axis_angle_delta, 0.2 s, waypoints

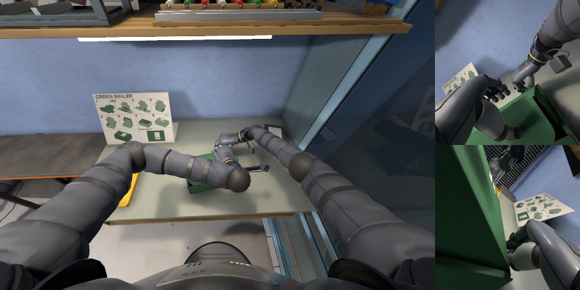R 620 -14 64, 4 37 -93, 2 93 38, 0, tips 14 42 124, 21 51 126, 5 50 125, -13 51 122, -27 53 109. L 484 -33 175, 34 8 -94, -91 -23 -35, 65, tips 14 -4 124, 21 -84 126, 4 -84 125, -12 -83 122, -27 -85 109. Base. Head 0 50. Camera 126 0 705, 64 0 -77, 0 -100 0

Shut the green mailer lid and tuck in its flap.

right position: 0.0 0.1 -0.1; rotation: 0.34 -0.29 -0.89 0.2; gripper: 0.0; thumb: 0.1 0.2 -0.1; index: 0.0 -0.2 -0.1; middle: 0.0 -0.1 0.0; ring: 0.0 0.0 0.0; little: 0.0 -0.1 0.0
left position: 0.4 0.2 -0.3; rotation: 0.24 -0.97 0.00 4.1; gripper: 4.7; thumb: 0.1 -1.0 0.0; index: 0.0 0.3 0.0; middle: 0.0 0.2 0.0; ring: 0.0 0.4 0.0; little: 0.0 0.4 0.0
base: 0.0 0.0 0.0
